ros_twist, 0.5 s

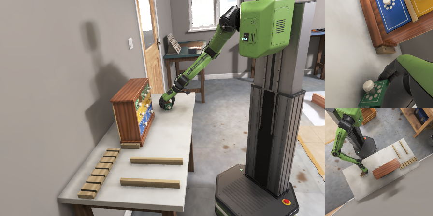R 326 -508 24, -4 -42 -91, 99 -10 0, 46, tips 16 15 124, 20 76 125, 4 76 125, -12 75 122. Base. Camera 966 729 663, -40 -82 -42, -87 48 -11

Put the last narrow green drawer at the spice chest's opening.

twist: {linear: {x: -0.001, y: 0.000, z: 0.016}, angular: {x: 0.00, y: 0.00, z: 0.00}}
gripper: {position: 0.031}
thumb: {thumb_x: 0.000, thumb_y: 0.000, thumb_z: 0.000}
index: {index_x: 0.000, index_y: 0.000, index_z: 0.000}
middle: {middle_x: 0.000, middle_y: 0.000, middle_z: 0.000}
ring: {ring_x: 0.000, ring_y: 0.000, ring_z: 0.000}
cmd_vel: {linear: {x: 0.000, y: 0.000}, angular: {z: 0.000}}
